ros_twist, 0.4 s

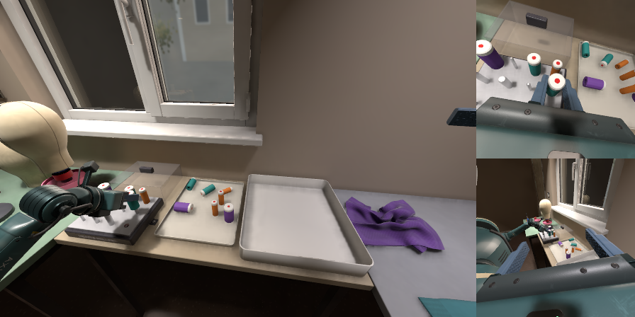R 234 -275 430, 58 81 -7, 81 -57 17, 110. L 547 307 122, 75 -18 -64, -24 -97 -1, 28. Base. Camera 118 -10 493, 86 -9 -50, -10 -99 0

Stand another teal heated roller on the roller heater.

right_twist: {linear: {x: 0.000, y: 0.000, z: 0.000}, angular: {x: 0.00, y: 0.00, z: 0.00}}
right_gripper: {position: 0.110}
left_twist: {linear: {x: 0.004, y: -0.001, z: -0.073}, angular: {x: 0.00, y: 0.00, z: 0.00}}
left_gripper: {position: 0.001}
cmd_vel: {linear: {x: 0.000, y: 0.000}, angular: {z: 0.000}}
